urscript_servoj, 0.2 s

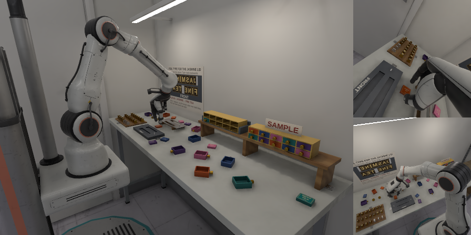R joints -15 16 110 32 60 -117, 524 261 49, 0 1 -100, 8 100 1, 23, tips 21 36 177, 21 98 178, 9 62 106, -14 57 94, -31 56 84. Torso joints 339. Base. Camera -42 -792 405, 53 80 -28, 82 -57 -4
servoj([-0.2552, 0.2747, 1.9245, 0.5549, 1.0408, -2.0462])
rq_move(213)
set_thumb([0.021, 0.036, 0.177])
set_index([0.021, 0.098, 0.178])
set_middle([0.009, 0.062, 0.106])
set_ring([-0.014, 0.057, 0.094])
set_little([-0.031, 0.056, 0.084])
set_torso([0.339])
set_base([0.000, 0.000, 0.0000])

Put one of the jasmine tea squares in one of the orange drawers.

servoj([-0.2516, 0.2743, 1.9271, 0.5628, 1.0410, -2.0552])
rq_move(214)
set_thumb([0.021, 0.036, 0.176])
set_index([0.021, 0.097, 0.178])
set_ring([-0.014, 0.057, 0.093])
set_little([-0.030, 0.056, 0.084])
